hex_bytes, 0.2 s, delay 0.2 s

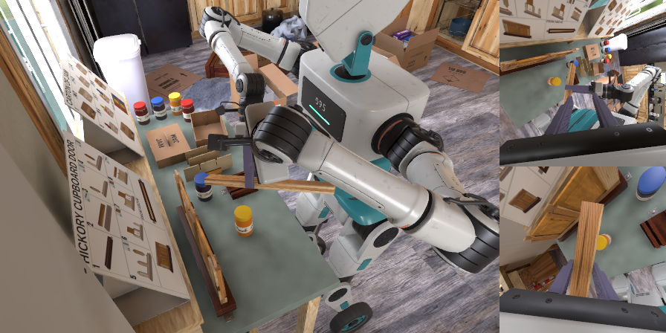R -19 675 651, -1 87 -49, 30 47 83, 45. L -13 460 530, -17 70 69, -17 -71 68, 48. Base. Camera 1705, -3 69 72, 100 4 0

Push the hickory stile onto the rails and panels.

8CF6C16DF8DF73F621BD07F97FD923800800800A0D800800800
